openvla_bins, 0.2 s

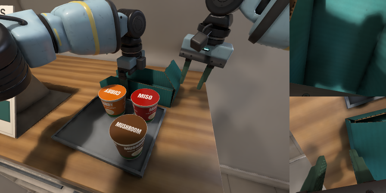R 140 -44 385, -12 75 65, -90 -35 25, 42. L -43 -44 491, 0 79 62, 41 -56 72, 108. Base. Head 3 38. Camera 1159, 0 -79 -62

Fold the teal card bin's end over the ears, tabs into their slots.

120 127 131 125 130 126 98 128 128 128 128 128 128 245 128 128 128 128 128
